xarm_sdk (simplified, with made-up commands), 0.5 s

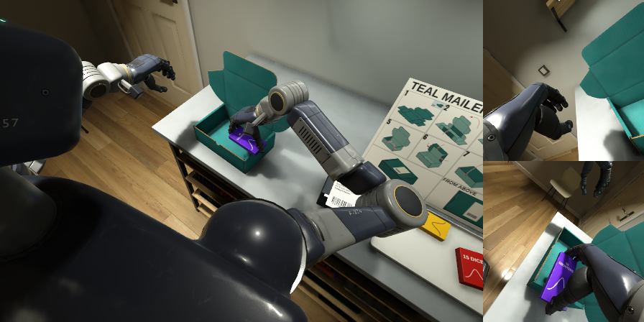R 477 -112 942, -1 -1 -100, 48 88 -1, 96, tips 16 -14 122, 21 107 123, 4 106 125, -12 106 122, -28 102 104. L 577 163 1038, 47 -17 -87, -82 29 -50, 28, tips 15 -25 124, 21 -68 126, 4 -68 125, -12 -69 121, -28 -71 109. Base. Camera -6 -226 1505, 57 16 -80, 23 -97 -3
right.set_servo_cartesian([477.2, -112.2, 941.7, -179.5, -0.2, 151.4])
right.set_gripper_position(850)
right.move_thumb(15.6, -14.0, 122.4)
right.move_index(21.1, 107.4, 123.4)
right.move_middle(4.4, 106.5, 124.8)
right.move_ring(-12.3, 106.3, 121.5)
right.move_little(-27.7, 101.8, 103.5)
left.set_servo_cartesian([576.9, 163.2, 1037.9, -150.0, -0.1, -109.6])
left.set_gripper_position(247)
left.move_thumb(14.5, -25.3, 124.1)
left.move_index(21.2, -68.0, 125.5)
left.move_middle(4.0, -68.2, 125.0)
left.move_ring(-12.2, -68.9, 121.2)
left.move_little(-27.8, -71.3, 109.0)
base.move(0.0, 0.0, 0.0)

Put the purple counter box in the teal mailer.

right.set_servo_cartesian([537.9, -43.7, 910.3, -179.9, 0.1, 151.8])
right.set_gripper_position(805)
right.move_thumb(15.4, 9.8, 127.0)
right.move_index(20.1, 95.4, 127.4)
right.move_middle(4.4, 100.2, 125.7)
right.move_ring(-11.8, 102.1, 122.5)
right.move_little(-27.8, 102.5, 103.2)
left.set_servo_cartesian([576.9, 163.8, 1037.9, -150.0, -0.1, -109.7])
left.set_gripper_position(249)
left.move_thumb(14.6, -24.9, 124.2)
left.move_index(21.1, -68.1, 125.2)
left.move_middle(4.1, -68.8, 124.8)
left.move_ring(-12.2, -69.3, 121.6)
left.move_little(-27.8, -71.9, 109.0)
base.move(0.1, 0.0, 0.0)
